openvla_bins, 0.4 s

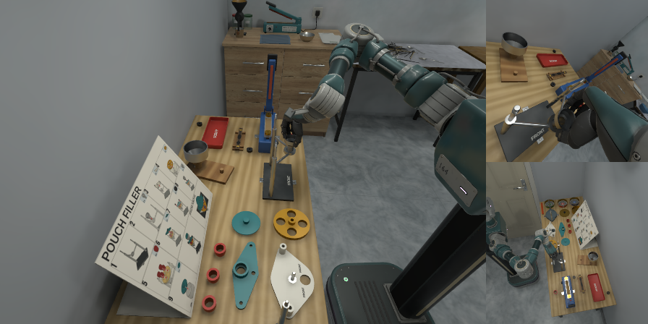R 164 -78 899, -1 74 67, -42 -61 67, 40, tips 15 19 124, 21 74 126, 3 74 125, -12 68 122, -28 70 109. Base. Camera 734, 0 -76 -65

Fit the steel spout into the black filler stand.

128 134 133 128 128 128 68 126 129 128 128 128 128 129 127 127 128 128 128 128 128 128 128 128 128
